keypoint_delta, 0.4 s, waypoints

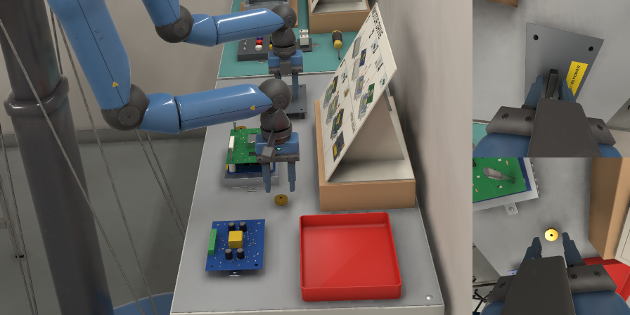R 16 936 1532, 0 100 0, 100 0 -6, 44. L 62 945 2038, 0 100 0, -100 0 6, 34. Base. Camera 987, -4 49 87, 100 9 0

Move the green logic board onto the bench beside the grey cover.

R500500500 L496451487493499501507499500
